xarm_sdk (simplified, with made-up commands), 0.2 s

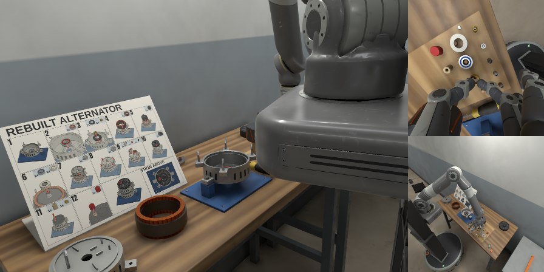R 264 -462 53, 0 0 -100, -71 71 0, 3, tips 0 -14 176, 30 100 174, 0 12 179, -30 99 175. Base. Camera 21 530 433, 47 -82 -31, -88 -48 -7
arm.set_servo_cartesian([263.7, -462.2, 52.8, 180.0, 0.0, -135.0])
arm.set_gripper_position(15)
arm.move_thumb(0.0, -14.1, 175.9)
arm.move_index(30.3, 100.4, 174.3)
arm.move_middle(0.0, 11.9, 178.5)
arm.move_ring(-30.3, 99.4, 174.8)
base.move(0.0, 0.0, 0.0)

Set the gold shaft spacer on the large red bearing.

arm.set_servo_cartesian([263.7, -462.4, 83.6, 179.9, 0.0, -135.0])
arm.set_gripper_position(0)
arm.move_thumb(0.0, -6.7, 172.6)
arm.move_index(30.3, 99.7, 174.7)
arm.move_middle(0.0, -0.9, 173.1)
arm.move_ring(-30.3, 99.0, 175.1)
